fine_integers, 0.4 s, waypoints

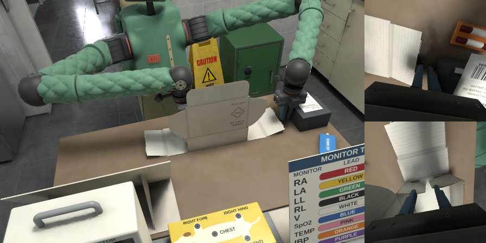R 685 -62 83, 1 0 -100, -99 15 -1, 44. L 755 339 32, -1 -7 -100, 17 98 -7, 12. Base. Camera 1475 -290 832, -72 20 -67, 34 94 -8
68465,-6225,8299,-20438,23696,-68,4421,75486,33913,3183,-2616,-31219,1113,1206,0,0,0

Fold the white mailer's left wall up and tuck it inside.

68488,-6444,6787,-20473,23839,-21,4632,75469,33098,1911,-2615,-30974,3281,1206,1,9,-1
